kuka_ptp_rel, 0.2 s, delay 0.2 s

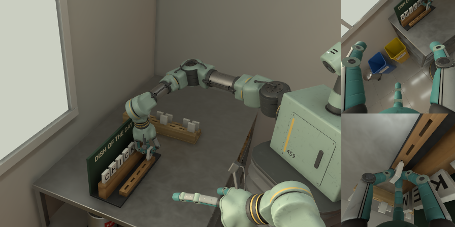R joints 71 74 -86 95 120 -111 108, 372 -513 79, -24 -8 -97, 61 -79 -8, 9, tips 0 -18 147, 8 6 145, -7 6 145. L joints 72 41 -43 119 -119 92 -108, 490 69 363, 30 -70 -65, -90 -43 5, 142, tips 0 82 147, 71 -41 147, -71 -41 147. Torso joints 453. Base. Camera 840 519 991, -40 -74 -54, -90 44 6

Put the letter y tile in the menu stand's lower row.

R: PTP_REL {A1 0.90, A2 -2.73, A3 -1.83, A4 -1.67, A5 1.21, A6 -3.87, A7 3.45}
R: GRIP(0.0)
L: PTP_REL {A1 0.01, A2 0.01, A3 0.01, A4 0.06, A5 -0.01, A6 0.01, A7 0.05}
